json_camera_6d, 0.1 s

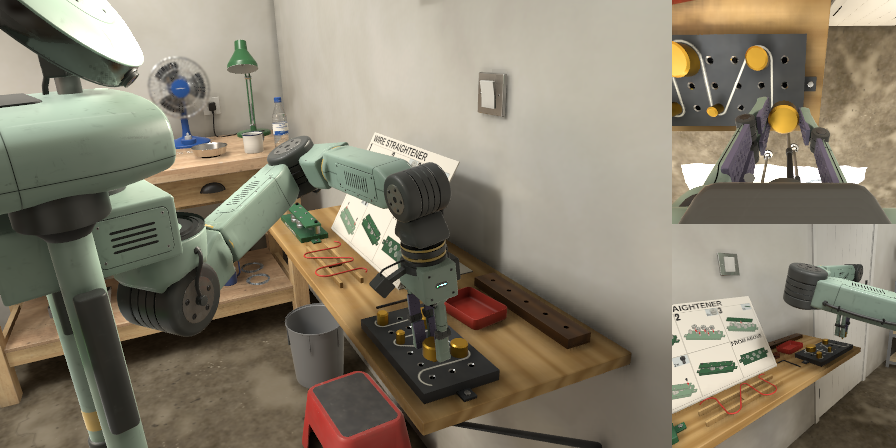R 151 180 793, 17 91 38, 34 31 -89, 35. Base. Camera 536, -6 -94 -35
{"arm": {"position": [0.151, 0.180, 0.793], "rotation": [0.924, -0.281, 0.258, 0.342, 0.310, -0.887], "gripper": 0.035}, "base": [0.000, 0.000, 0.000]}

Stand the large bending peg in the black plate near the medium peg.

{"arm": {"position": [0.148, 0.195, 0.797], "rotation": [0.925, -0.273, 0.263, 0.343, 0.303, -0.889], "gripper": 0.025}, "base": [0.000, 0.000, 0.000]}
